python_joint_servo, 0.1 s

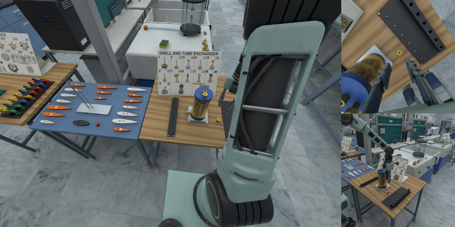R joints -13 27 -31 110 19 48 -2, 471 -97 169, 0 0 -100, -44 -90 0, 42. Torso joints 378. Base. Camera -8 144 705, 58 7 -81, 12 -99 0
arm.servo_j([-0.221, 0.470, -0.540, 1.925, 0.325, 0.833, -0.040])
arm.gripper.move(0.042)
torso.move(0.378)
base.move(0.000, 0.000, 0.000)

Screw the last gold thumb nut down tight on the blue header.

arm.servo_j([-0.124, 0.535, -0.437, 1.946, 0.334, 0.733, -0.312])
